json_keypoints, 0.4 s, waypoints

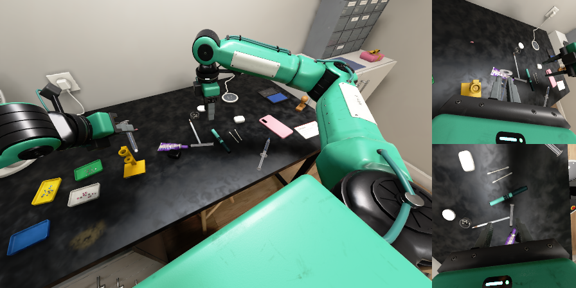R 545 -264 149, -1 1 -100, -96 27 1, 52. L 544 8 189, 49 -58 -65, -44 -81 39, 13. Base. Camera 123 -41 506, 57 -34 -75, -51 -86 0
{"right": {"points": [546.0, -264.7, 269.4, 579.0, -273.5, 148.9, 510.1, -254.0, 149.9]}, "left": {"points": [485.5, 77.3, 267.5, 537.3, -5.3, 195.7, 551.5, 21.1, 183.0]}, "base": [0.0, 0.0, 0.000]}

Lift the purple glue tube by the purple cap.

{"right": {"points": [544.6, -229.3, 249.0, 569.3, -213.3, 128.7, 517.2, -244.5, 129.2]}, "left": {"points": [477.6, 101.2, 260.2, 538.2, 12.2, 205.5, 554.6, 33.1, 196.8]}, "base": [-0.1, 0.0, 0.000]}
